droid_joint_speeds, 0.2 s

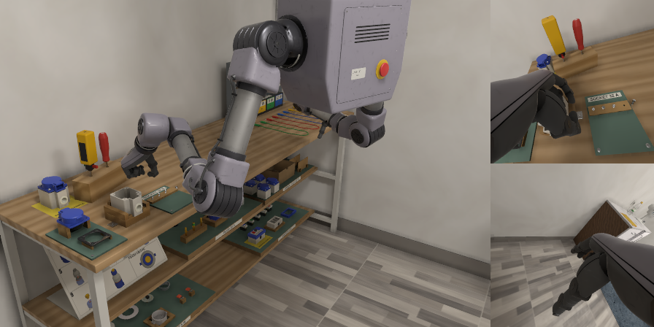R joints 9 15 93 -22 -115 110, 392 -467 872, 4 -3 -100, -50 -87 0, 96, tips 15 -12 123, 26 105 124, 5 106 125, -16 106 122, -40 102 103. L joints -12 26 123 14 -74 53, 424 353 900, 8 -32 -95, -84 -53 11, 7, tips 15 -31 108, 22 -61 110, 5 -43 74, -11 -40 66, -27 -37 60. Torso joints 499. Base. Camera -721 856 1455, 73 -56 -39, -61 -79 1

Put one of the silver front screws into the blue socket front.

[0.00, 0.00, 0.00, 0.00, 0.00, 0.00, 0.00, 0.000, 0.000, 0.000, 0.000, 0.000, 0.000, 0.000, 0.000, 0.000, 0.000, 0.000, 0.000, 0.000, 0.000, 0.000, 0.17, -0.14, -0.38, 0.38, 0.42, -1.74, 0.93, 0.003, 0.023, -0.005, 0.002, 0.011, -0.008, 0.000, 0.000, 0.000, 0.000, 0.000, 0.000, 0.000, 0.000, 0.000, 0.000, 0.000, 0.000, 0.00]
